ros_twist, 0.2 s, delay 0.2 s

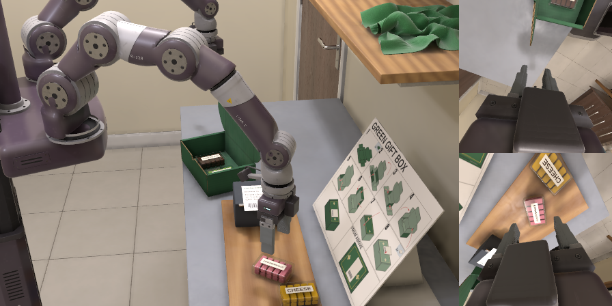R 421 -491 978, 0 0 -100, -80 -61 0, 73. L 543 216 1091, -1 -1 -100, -100 1 1, 34. Base. Camera -74 -1398 1768, 34 80 -49, 92 -40 -2

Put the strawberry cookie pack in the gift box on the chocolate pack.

right_twist: {linear: {x: -0.005, y: 0.002, z: -0.149}, angular: {x: -0.01, y: 0.00, z: -0.02}}
right_gripper: {position: 0.073}
left_twist: {linear: {x: 0.000, y: 0.000, z: 0.000}, angular: {x: 0.00, y: 0.00, z: 0.00}}
left_gripper: {position: 0.034}
cmd_vel: {linear: {x: 0.000, y: 0.000}, angular: {z: 0.00}}
